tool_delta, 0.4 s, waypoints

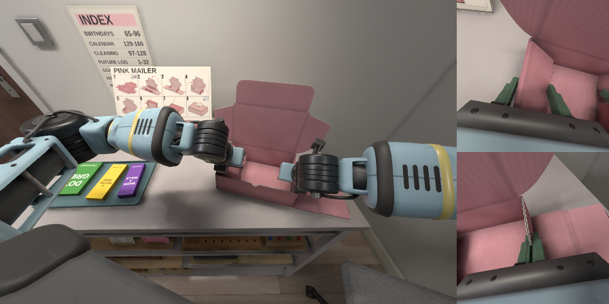R 212 395 317, 18 78 60, 96 0 -28, 2. L 8 371 353, 21 84 50, 96 -7 -28, 58. Base. Camera 426, 0 67 74, 100 0 0

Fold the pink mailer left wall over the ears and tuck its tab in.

R495499506501501501498 L489488520518499511488 B500500500
